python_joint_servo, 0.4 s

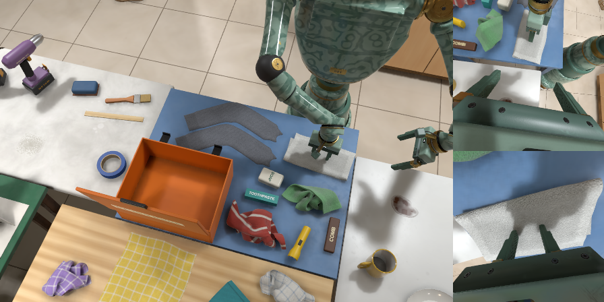R joints 78 2 -119 77 99 -68 108, 401 9 25, -1 0 -100, -13 -99 0, 44. L joints 25 36 -11 101 124 -130 -22, 420 243 187, -6 -57 -82, -99 11 -1, 110. Torso joints 410. Base. Camera 1170 -130 1368, -46 -14 -88, -26 97 -2
right.servo_j([1.362, 0.033, -2.083, 1.341, 1.722, -1.192, 1.889])
right.gripper.move(0.044)
left.servo_j([0.444, 0.630, -0.187, 1.770, 2.158, -2.263, -0.377])
left.gripper.move(0.110)
torso.move(0.410)
base.move(0.000, 0.000, 0.000)

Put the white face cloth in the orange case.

right.servo_j([1.343, 0.028, -2.087, 1.319, 1.707, -1.180, 1.877])
left.servo_j([0.445, 0.630, -0.187, 1.769, 2.158, -2.264, -0.378])
